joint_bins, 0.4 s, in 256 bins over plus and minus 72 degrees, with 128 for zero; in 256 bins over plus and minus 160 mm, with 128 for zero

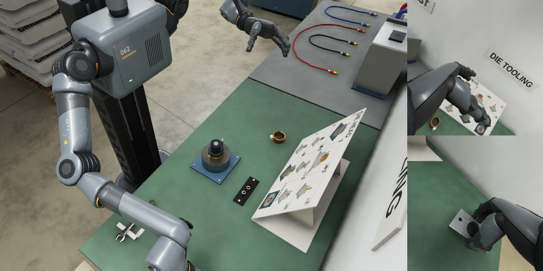R joints 35 43 -26 67 53 -51 -2, 709 -377 37, 2 0 -100, 98 21 2, 50, tips 16 12 124, 26 79 125, 6 79 125, -13 42 57. L joints 169 20 145 144 -55 -70 -61, 469 228 404, 61 -75 -27, -78 -62 -3, 96, tips 17 13 122, 29 -106 123, 6 -107 125, -18 -107 121. Torso joints 687. Base. Camera 831 -518 918, -43 49 -76, 78 63 -3

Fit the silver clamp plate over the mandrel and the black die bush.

115 131 130 159 113 119 151 94 128 128 128 128 128 128 128 128 128 128 128 128 128 128 128 128 128 128 128 255 128 128 128 128 128 128 128 128 128 128 128 128 128 128 128 128
